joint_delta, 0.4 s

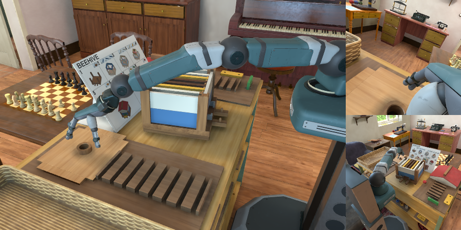R joints -29 79 33 24 34, 769 435 63, 1 39 -92, 100 5 3, 96, tips 15 -12 123, 21 104 125, 4 106 126. Torso joints 634. Base. Camera 192 964 611, 35 -77 -53, -91 -42 0

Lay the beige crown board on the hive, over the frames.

R500526479495500480t500514501i500487501m500485500 B500500500
